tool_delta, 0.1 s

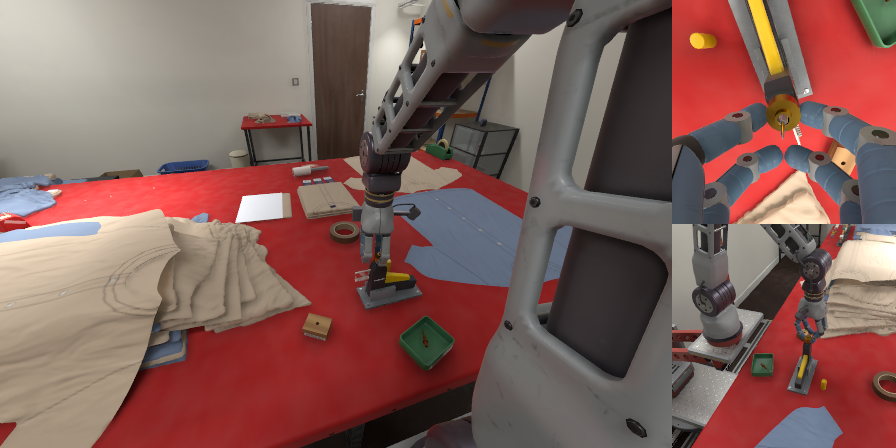R 88 377 427, 0 100 0, -1 0 -100, 20, tips 18 -18 146, 18 18 146, -18 8 143, -18 -9 144. Base. Camera 527, 0 55 83, 100 0 0

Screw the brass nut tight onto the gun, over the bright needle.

R500500500500500500484t500525488i500465481m500476485r500525485 B500500500
